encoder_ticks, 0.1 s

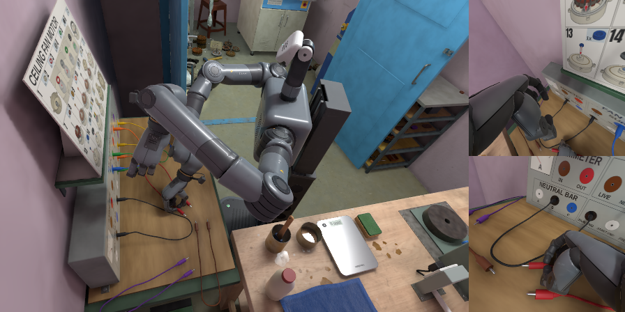R joints 105 1 -106 73 -107 27 -89, 395 311 12, -22 29 -93, 85 53 -3, 0, tips 17 34 107, 24 51 109, 6 44 74, -13 40 66. L joints 98 104 -72 108 -97 107 -69, 475 372 343, 22 -15 -96, -7 -99 14, 18, tips 17 -22 108, 26 -70 109, 6 -44 75, -13 -40 67. Torso joints 645. Base. Camera 258 825 951, -5 -67 -74, -98 -9 16
3247,2055,847,2882,832,2356,1030,0,17,34,107,24,51,109,6,44,74,-13,40,66,3166,3229,1232,3280,945,3269,1265,18,17,-22,108,26,-70,109,6,-44,75,-13,-40,67,645,0,0,2048

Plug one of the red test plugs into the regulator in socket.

3257,2066,856,2895,842,2361,1024,0,18,41,104,23,44,105,6,44,71,-13,40,63,3167,3229,1232,3281,945,3270,1266,18,17,-22,108,26,-70,109,6,-44,75,-13,-40,67,645,0,0,2048
